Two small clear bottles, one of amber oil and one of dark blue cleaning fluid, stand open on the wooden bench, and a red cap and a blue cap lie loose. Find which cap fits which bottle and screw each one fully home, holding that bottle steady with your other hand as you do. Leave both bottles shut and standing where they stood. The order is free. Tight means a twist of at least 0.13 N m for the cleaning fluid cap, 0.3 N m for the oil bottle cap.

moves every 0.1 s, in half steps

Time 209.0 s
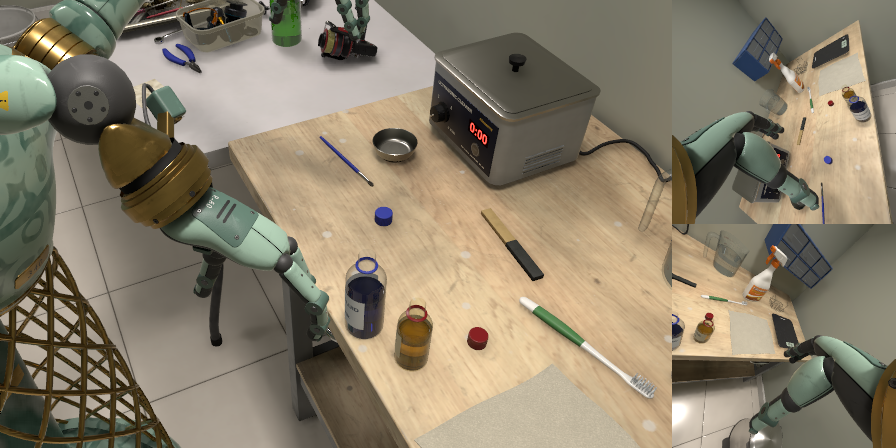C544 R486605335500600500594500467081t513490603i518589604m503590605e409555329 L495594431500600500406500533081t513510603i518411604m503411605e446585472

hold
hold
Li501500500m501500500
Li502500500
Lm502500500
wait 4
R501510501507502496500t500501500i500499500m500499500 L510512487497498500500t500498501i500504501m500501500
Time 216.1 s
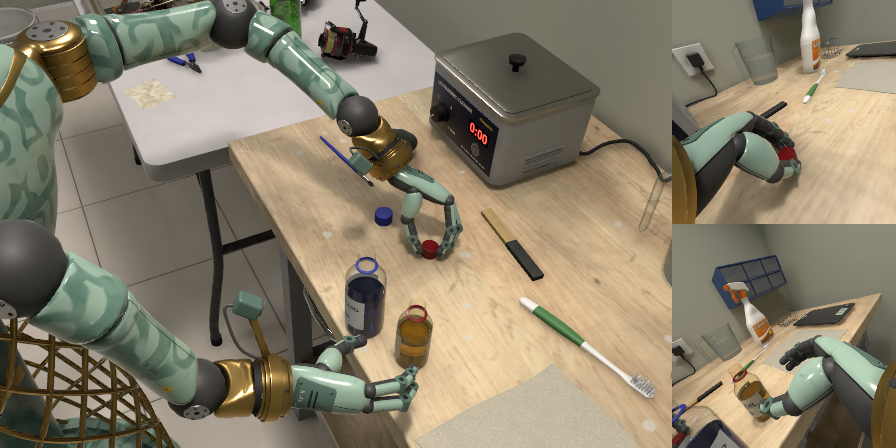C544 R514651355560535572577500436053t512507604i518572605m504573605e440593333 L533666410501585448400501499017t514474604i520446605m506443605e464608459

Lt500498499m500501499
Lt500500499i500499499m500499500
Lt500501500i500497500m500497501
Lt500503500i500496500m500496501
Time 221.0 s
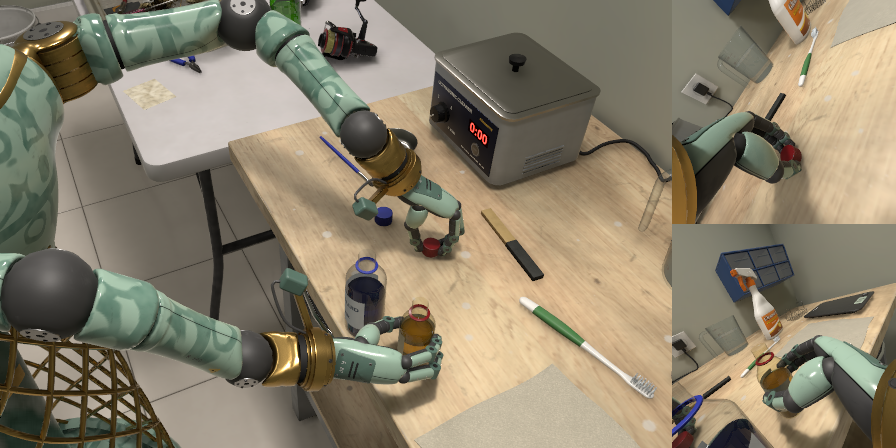C544 R524657366560535572577500436034t512516604i518562605m503562605e442605337 L533666411500600500400500499016t513475604i520447606m506447605e470601446

R472468485 L489442503501486499500
R452468474 L483440505500470500500
R437480467 L480442508500456500500
R427492468 L477446511500448500500
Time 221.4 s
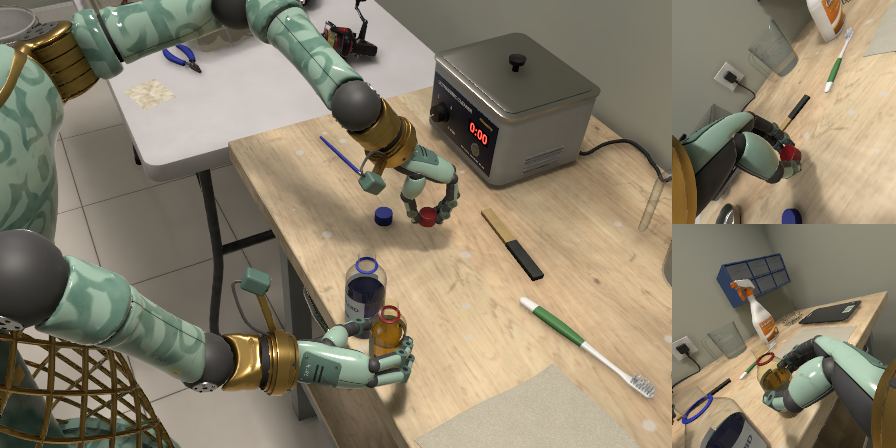C544 R513651361560535572577500436034t512516604i517562605m503562605e440594332 L530651412500600500404500473016t513475604i520446606m505447605e469594447

R424498490 L470454515500444500500
R425500517500502500500 L464458521500444500500
R431500541 L461460526501444501500
R440500561 L457462528501444501500
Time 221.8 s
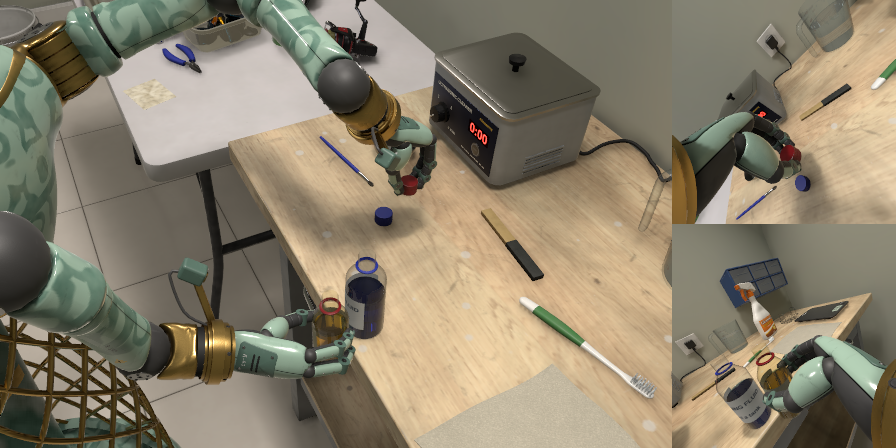C544 R498651366561535571576500435034t512516604i517562605m503562605e439589332 L523642417500600500424500435016t513475604i520446606m505447605e468588445

R449502569e507510530 L456464526500444500500
R458502571501500499500e508522520 L456464523500444500500
R473500576e510532516 L456464518501444501500
R487500579501500501500e510538519 L455466513501444501500e496478479
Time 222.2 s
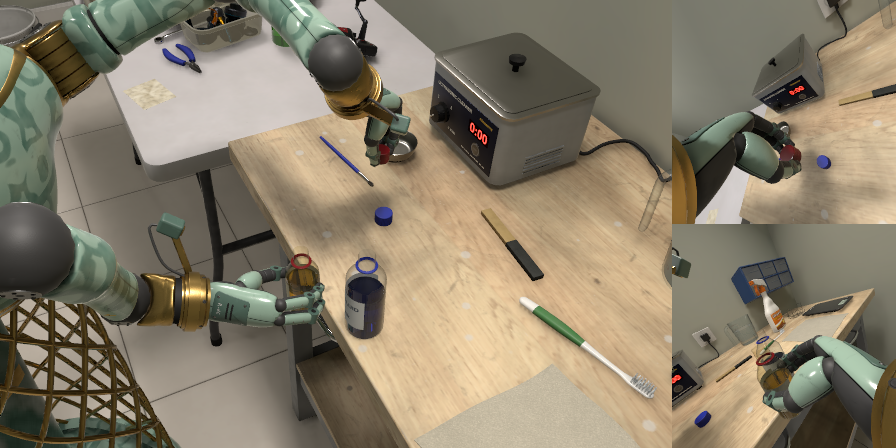C544 R491651383561534571576500435033t512516604i517562605m503562605e441593338 L514634423500600500459500409016t513475604i520446606m505447605e466584444

R502498579e510542521 L453468509501444501500e492468474
R513498579501500499500e507548527 L455472502500444500500e491466464
R520498578e505552531 L456486481500444500500e495474446
R524500574e501552535 L461498463500444500500e501484429
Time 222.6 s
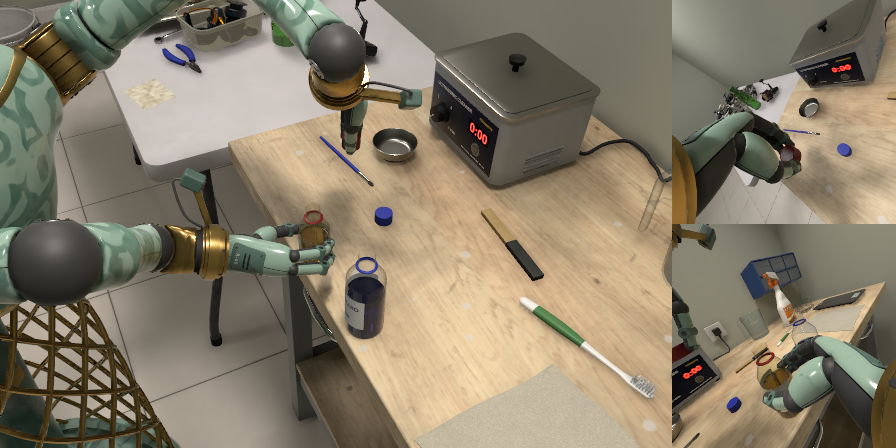C544 R494651401562534571575500434033t512516604i517562605m503562605e442603344 L504629421500600500501500400016t513475604i520446606m505447605e464577436

R523508564500500500500e497558537 L468506456500444500500e503496425
R519518554e492564532 L472512460499444501500e505508431
R509528530e491556520 L478520469499444501500
R501532507e493544507 L483526477500444500500t501481494i499512496
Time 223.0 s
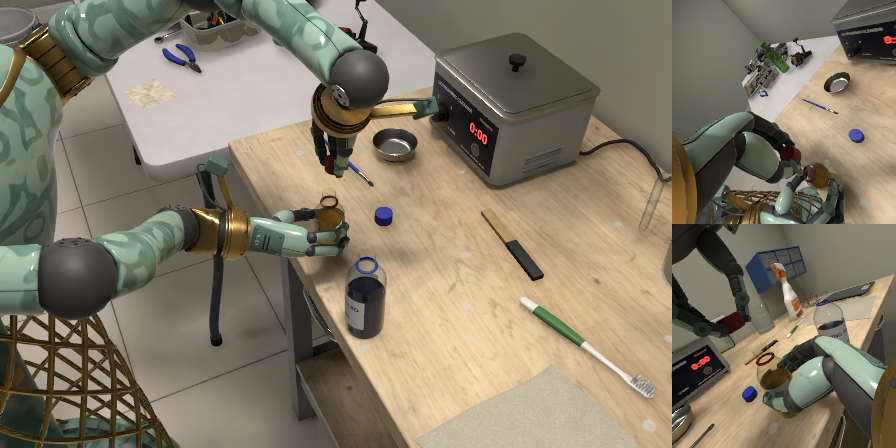C544 R498656410562535570575500434033t512516604i517562605m503562605e441615350 L500633413500600500543500410016t513475604i520446606m505447605e465577423

R497524500e494532500 L488526484500444500500
R496514499e496520499 L492522491500446500500
Re497512500 L493518496500454500500
L494516500500466500500
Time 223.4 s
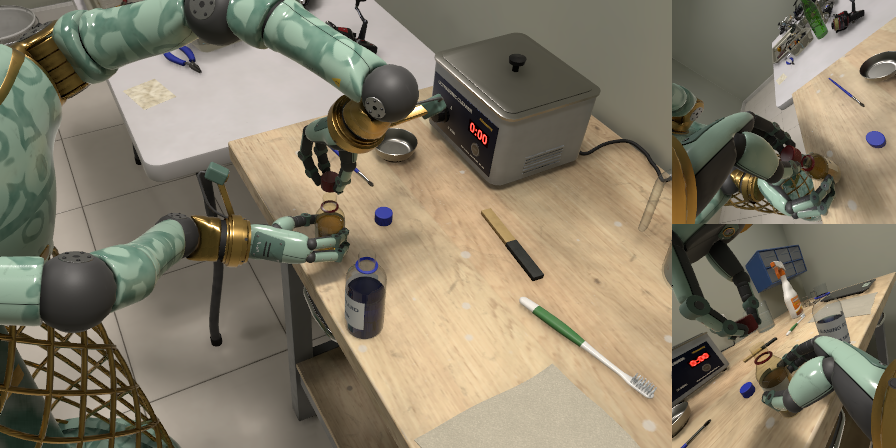C544 R498658411562534571575500434034t514516604i518562605m503562605e440619350 L499637411500600500574500433015t512476605i521448605m505447605e468585419

L496510501500482500500
L496504501500494500500
hold
hold
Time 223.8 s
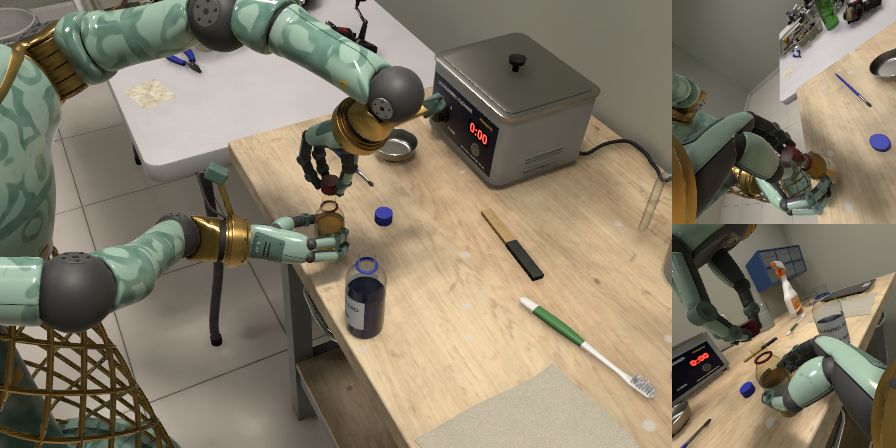C544 R498658411562534571575500434034t514516604i518561605m503562605e440619350 L499638411500600500577500437015t512476605i521448605m505447605e469587419

L493508498
Rt498519495 L492516500
L494514500
L496512499
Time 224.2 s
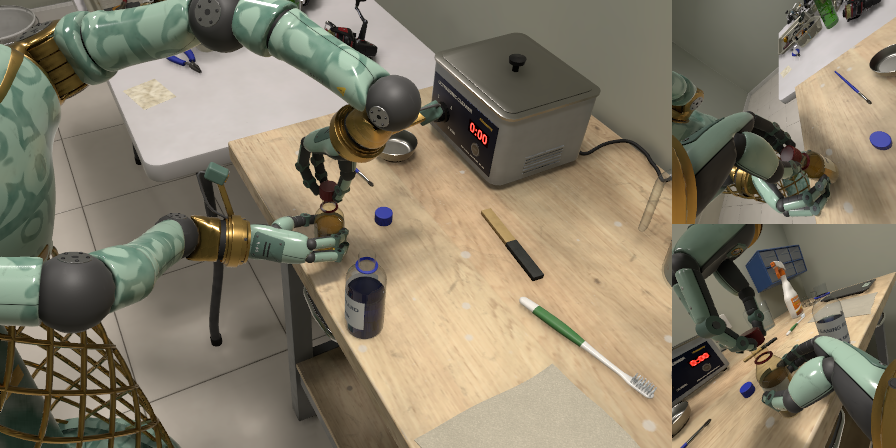C544 R498658411562534571575500434033t513516604i518561605m503562605e440619350 L498641411500600500577500437015t512476605i521448605m505447605e469587420

L496512499
L496512501
Lt503480493i497510496
L496502499
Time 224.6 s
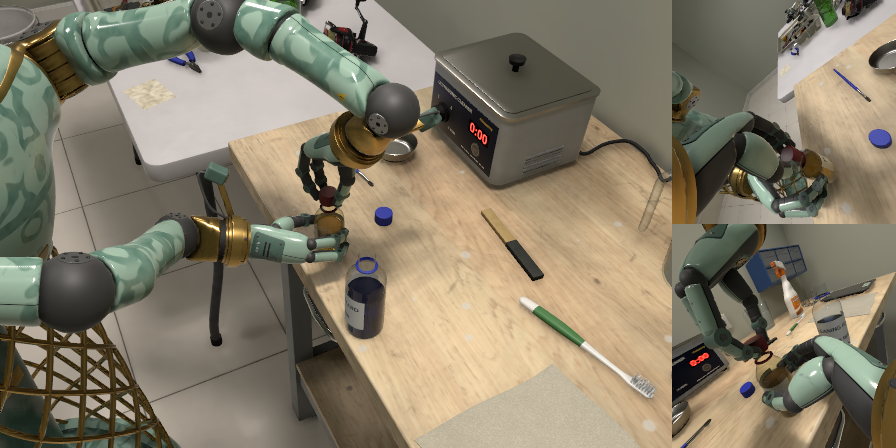C544 R498658411562534571575500434033t513516604i518561605m503562605e440619350 L498643411500600500577500437015t512476605i520448605m505447605e469588420

hold
hold
Rt499522494i500485496m501491498 Lt503476492i498512496m500511496
Rt500530490i499480494m501489497 Lt504469487i498516494m500514494e499502490
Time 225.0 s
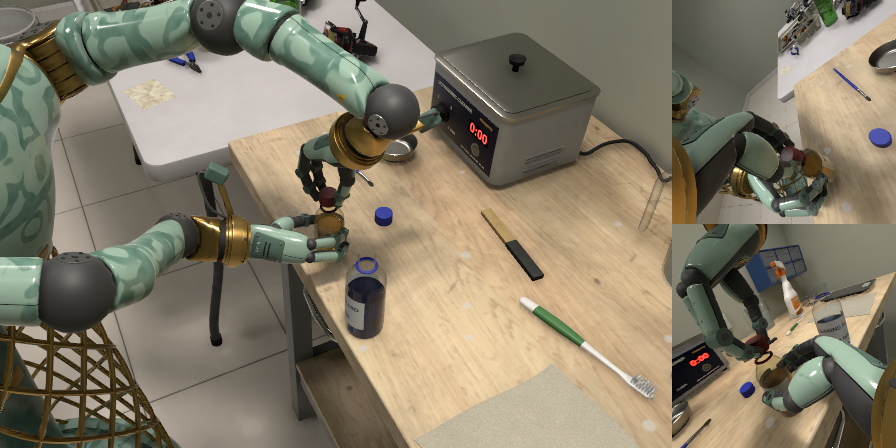C544 R498658411562534571575500434033t513516604i519561605m504562605e440619350 L498643411500600500577500437015t513475605i519447605m505448605e469588420

Rt500531490i499479494 Lt504468485i498517493m500515493e496498484
Rt500532489m500488496 Le496498482
Ri499479493 Le496498482
L497504500
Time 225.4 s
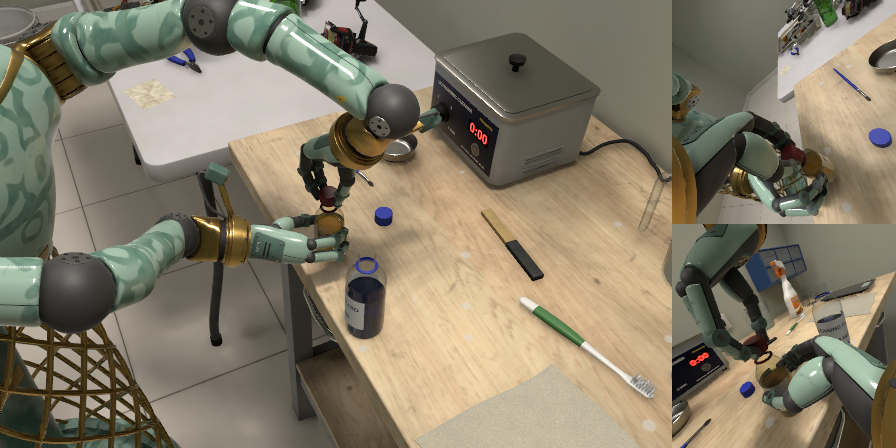C544 R498658411562534571575500434032t513516604i519561605m504561605e440619350 L498643411500600500577500437015t513475605i521447605m508447606e468586417

L497510500500502500500
L497508503500536500500
L499506501500580500500
L497506500500602500500
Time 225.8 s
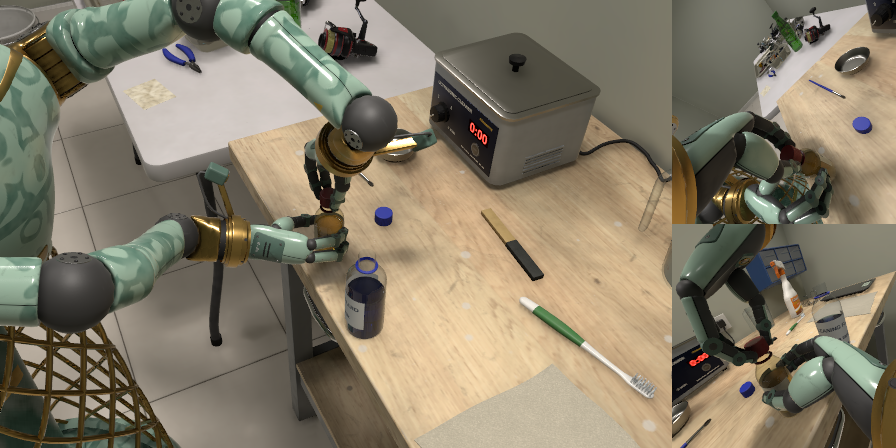C544 R498658410562534571575500434032t513516604i519561605m504561605e440619350 L498644411500600500547501412015t512475604i521448605m508447605e466582416

L497506500500608500500
L499506499500608500500
L499504499500608500500
L499504499499608501500e471458536
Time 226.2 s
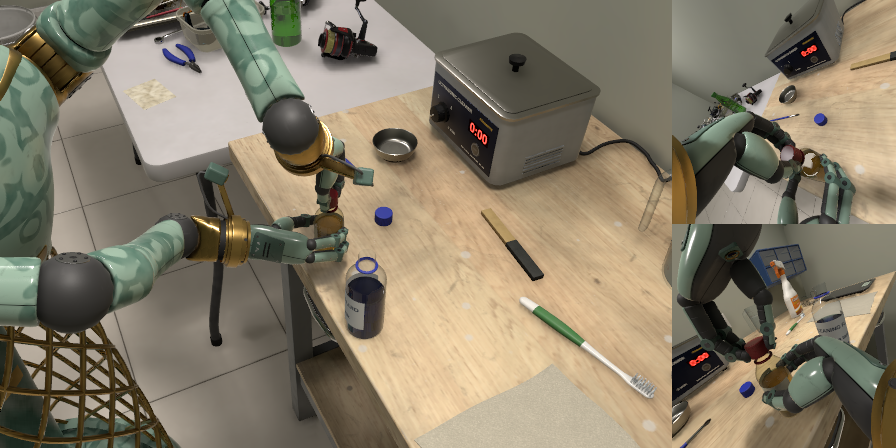C544 R498658411562534571575500434032t514516604i519561605m504561605e440619350 L498644411500600501468501405015t512475604i521448605m508447605e460570421

L499506499499608501500
R499504499 L499504499500608500500t506468485
L499504499500608500500
L497506497499608501500
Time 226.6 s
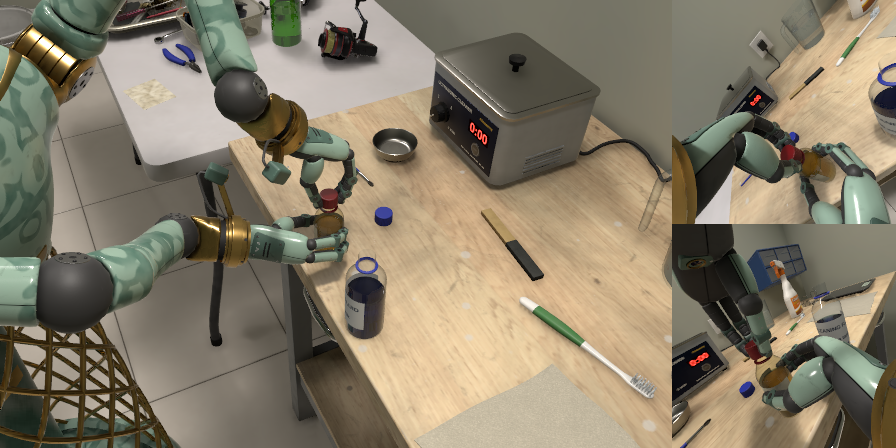C544 R498658410562534571575500434032t513516604i519561605m504561605e440620350 L498644412500600500409500459015t514475605i521448605m508448605e454564434

L497506497499608501500
L497504497500608500500
L496506496500608500500e481506549
L494508494500600500500
